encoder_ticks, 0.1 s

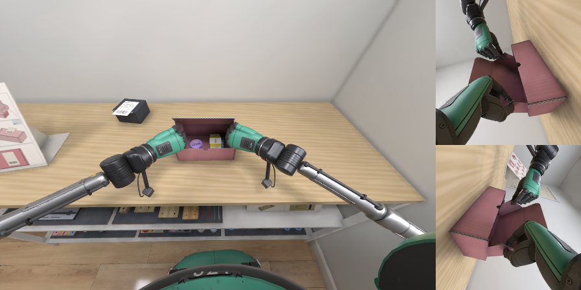R joints 14 51 -34 127 18 -21 -38, 501 -95 123, 93 3 -36, 4 98 18, 0, tips 14 41 123, 17 53 124, 7 45 63, -10 43 56, -22 42 51. L joints 29 62 -52 127 -9 -19 -1, 502 103 120, 93 -2 -36, -5 98 -19, 0, tips 15 -39 123, 17 -53 124, 6 -45 63, -10 -43 56, -22 -42 51. Torso joints 282. Base. Head -4 43. Camera 118 -6 485, 67 -6 -74, -8 -100 1
2209,2634,1663,3494,2251,1810,1612,0,14,41,123,17,53,124,7,45,63,-10,43,56,-22,42,51,2379,2755,1461,3491,1941,1835,2034,0,15,-39,123,17,-53,124,6,-45,63,-10,-43,56,-22,-42,51,282,0,0,2048,1998,2539

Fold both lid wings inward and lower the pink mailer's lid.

2210,2634,1663,3493,2251,1810,1611,0,19,53,118,19,41,118,7,45,63,-10,44,56,-21,42,52,2381,2754,1460,3490,1942,1835,2033,0,17,-46,121,17,-49,123,6,-45,63,-10,-44,55,-22,-42,51,282,0,0,2048,1999,2539
